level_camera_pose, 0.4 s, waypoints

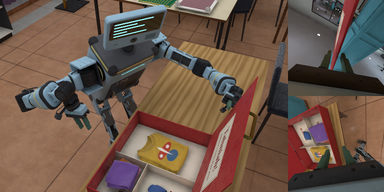R -281 978 862, 29 95 -14, -85 32 42, 40. L 417 905 903, -33 -33 -88, 87 25 -42, 30. Base. Camera 2056, 0 67 74, 100 0 0
R430744466529595486415532542040 L604726476467467412587525458030 B500500500

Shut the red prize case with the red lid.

R430744465 L604726476467467412587525458020
